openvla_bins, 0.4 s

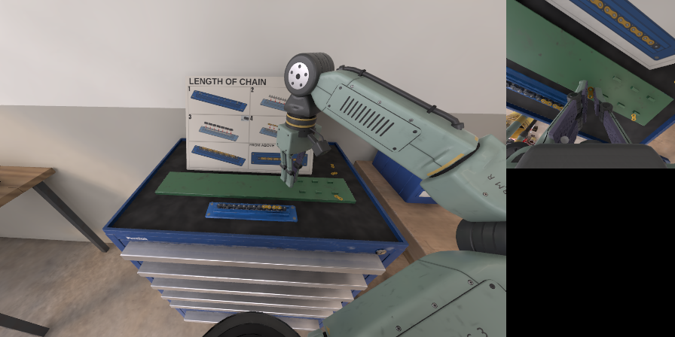R 102 23 458, -1 81 59, 90 -26 36, 9. Base. Head -1 37. Camera 354, 0 -80 -60

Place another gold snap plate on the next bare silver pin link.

96 142 108 123 54 73 0 128 128 128 128 128
